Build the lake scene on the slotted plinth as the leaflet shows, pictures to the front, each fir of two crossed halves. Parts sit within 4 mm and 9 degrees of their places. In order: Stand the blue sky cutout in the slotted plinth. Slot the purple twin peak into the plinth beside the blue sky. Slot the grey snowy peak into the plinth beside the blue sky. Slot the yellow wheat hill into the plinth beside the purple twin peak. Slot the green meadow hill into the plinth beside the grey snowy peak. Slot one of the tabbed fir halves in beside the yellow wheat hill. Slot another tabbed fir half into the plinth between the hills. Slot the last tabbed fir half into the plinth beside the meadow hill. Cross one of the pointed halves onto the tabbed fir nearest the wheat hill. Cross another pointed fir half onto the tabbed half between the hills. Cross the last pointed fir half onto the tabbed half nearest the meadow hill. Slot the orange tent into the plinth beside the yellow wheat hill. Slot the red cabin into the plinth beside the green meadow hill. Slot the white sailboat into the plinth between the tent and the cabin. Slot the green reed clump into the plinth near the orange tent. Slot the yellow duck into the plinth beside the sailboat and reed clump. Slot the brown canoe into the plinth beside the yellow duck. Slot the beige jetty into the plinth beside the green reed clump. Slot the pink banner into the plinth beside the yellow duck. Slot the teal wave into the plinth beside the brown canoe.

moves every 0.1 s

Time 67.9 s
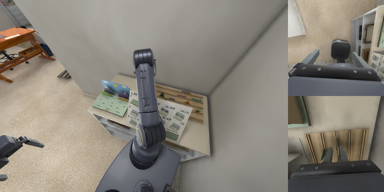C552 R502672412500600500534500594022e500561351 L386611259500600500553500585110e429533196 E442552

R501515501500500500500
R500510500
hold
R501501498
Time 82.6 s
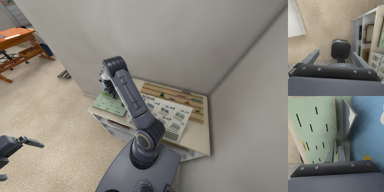C552 R430674390501600501534498594014e468565342 L386611259500600500553500585110e429533197 E442552

R501493499
R501484499
R502474498
R505466498
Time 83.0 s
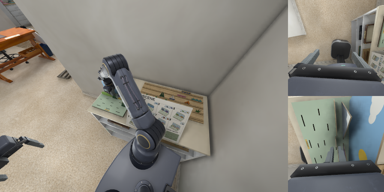C552 R431667389501600502534498594014e470562340 L386612259500600500553500585110e429533196 E442552

R515462495
R527463492
R538468490
R545473489
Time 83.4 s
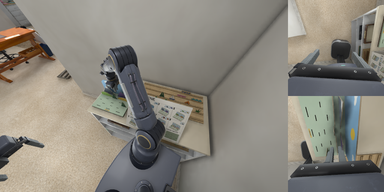C552 R444652386501600502534498594014e481550334 L386612259500600500553500585110e429533197 E442552

R549479490
R551485493
R554492496499500500500
R554498499
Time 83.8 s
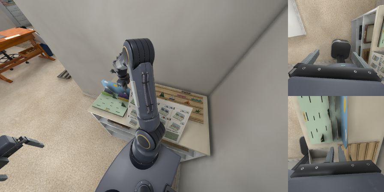C552 R465647384500600501534499594014e496542329 L386611259500600500553500585110e429533197 E442552

R553503501
R554507503499500500509
R554510503
R553512504
